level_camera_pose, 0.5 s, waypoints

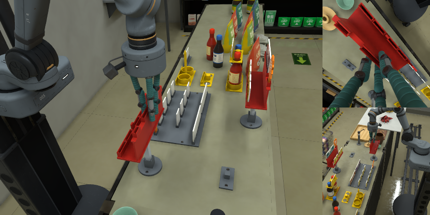R -66 423 543, -2 100 1, -96 -3 28, 19. Base. Camera 649, -5 60 80, 100 9 0
R483606386498600501404497528019 B500500500

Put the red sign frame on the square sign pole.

R483607386497600501404497528000
